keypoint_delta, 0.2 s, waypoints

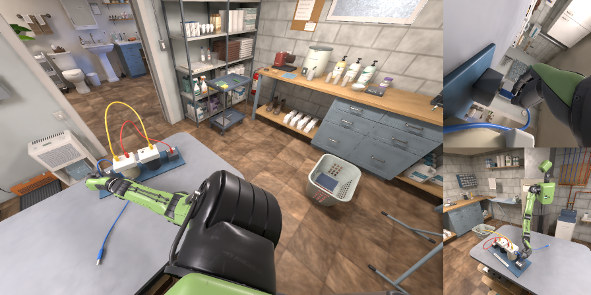R -585 581 424, -53 12 84, -85 -5 -53, 3, tips 15 38 125, 24 57 125, 6 55 126, -10 40 64. Base. Head -77 44. Camera 683, 0 69 72, 100 0 0

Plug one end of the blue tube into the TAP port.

R501505500496500498504501503t504538480i496484493m498479488r500500497 B500500500
